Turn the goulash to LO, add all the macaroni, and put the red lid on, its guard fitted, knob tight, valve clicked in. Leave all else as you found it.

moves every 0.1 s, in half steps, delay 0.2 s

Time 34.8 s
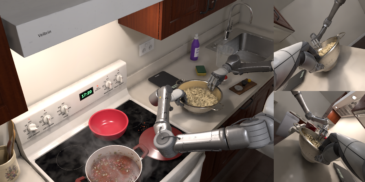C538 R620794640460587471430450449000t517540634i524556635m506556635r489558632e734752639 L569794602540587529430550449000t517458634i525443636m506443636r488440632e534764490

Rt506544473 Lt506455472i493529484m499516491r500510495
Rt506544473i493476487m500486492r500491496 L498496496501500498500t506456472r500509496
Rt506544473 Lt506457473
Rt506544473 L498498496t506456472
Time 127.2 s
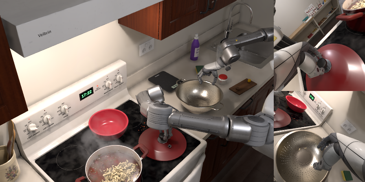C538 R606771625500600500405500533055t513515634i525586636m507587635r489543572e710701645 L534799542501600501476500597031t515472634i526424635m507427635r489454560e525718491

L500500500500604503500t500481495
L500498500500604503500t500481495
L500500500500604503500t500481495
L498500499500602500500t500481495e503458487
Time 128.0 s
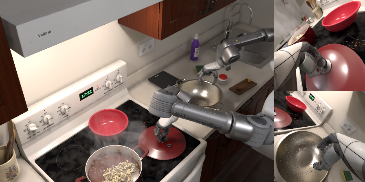C538 R606771625499600500405500533055t513515634i525586636m507587635r489543572e710702645 L534799543500600500594500535031t515472634i526424635m507427635r489454560e526702488

L500500497501600498500t500481495
L503500497501602498500t500481495e501476413
L501500496503602500500t500481495
L501500496501602498500t500481495
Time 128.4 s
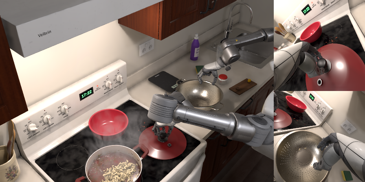C538 R606771624499600500405500533055t513515634i525586636m507587635r489543572e710702645 L534799543500600499587499451031t515472634i526424635m507427635r489454560e526696471

L501500496501600498500t500481495e514472441
L500500497501570498500t500481495
L500498497501530498500t500481495
L501498498501506498500t500482495
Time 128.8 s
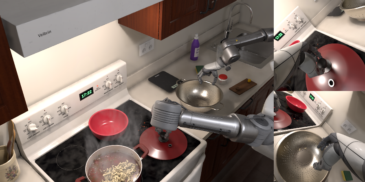C538 R605771624499600500405500533055t513515634i525586636m507587635r489543572e710702645 L534799542500600499544499410031t515472634i526424635m507427635r489454560e528690458

Lt499488497i499507498m500506498
Lt499489497m500505498
L501500498t500495499i500503499m500503499
Lt500499500i500500501m500501500
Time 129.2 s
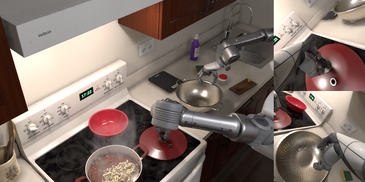C538 R605771624500600500405500533055t513515634i525586636m507587635r489543572e710702645 L534799542500600500543500410031t515473634i526424635m507427635r489454560e528690457

Lt500501500i500499500m500499500
hold
Li500499500m500499500
Lt500501500i500498500m500498500
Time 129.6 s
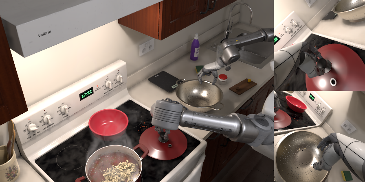C538 R605771625499600500405500533055t513515634i525586636m507587635r489543572e710702645 L534799542500600500544499410035t514475634i526422635m507426635r489454560e528690458

Lt499505500i499494500m500493500r500501502
Lt499509500i499493500m500491500r500502505
Lt499506500i500496500r500501506
Lr500501506
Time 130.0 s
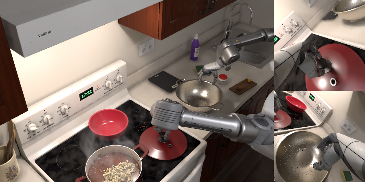C538 R605771624500600500405500533055t513515634i525586636m507587635r489543572e710702645 L534800542500600500544499410045t514479634i526417635m507419635r489455563e528690458

Li500501500r500501505
Lr500501504
L501498498500470500500
L501498498500428500500e487532531
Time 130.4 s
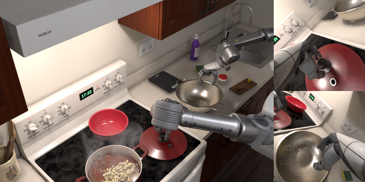C538 R605771624500600500405500533055t513515634i525586636m507587635r489543572e710702645 L534800542500600499546499411050t513482634i526416635m507416635r489456570e528690458

L503498500500404500500
L502498501500398503500
L502498501500396503500e493526597
L503498500499396502500
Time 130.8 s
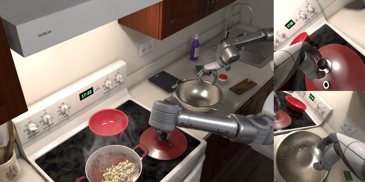C538 R605771624500600500405500533055t513515634i525586636m507587635r489543572e710702645 L534800542501600500593499462050t513482634i526416635m507416635r489456571e526697467

L504498498499396502500
L501498498499398502500e505532580
L501498498499398502500
L501500498497398500500
